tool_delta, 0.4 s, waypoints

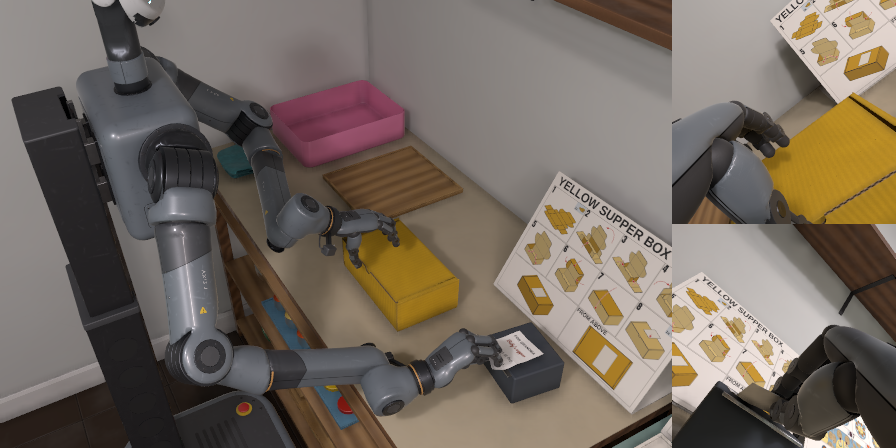R 231 1025 911, 81 50 29, 47 -86 17, 0, tips 16 40 123, 24 51 125, 6 54 124, -13 48 120. L 28 991 1190, 27 95 15, -85 31 -43, 78, tips 17 0 123, 28 -94 125, 6 -94 124, -17 -94 121. Base. Camera 1123, -4 61 79, 100 6 0

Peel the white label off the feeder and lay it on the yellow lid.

R500527454500500500500t502510497i499491496m500497499r500499500 L500501499500500500500t500500500i500499500m500500500r500500500 B500500500
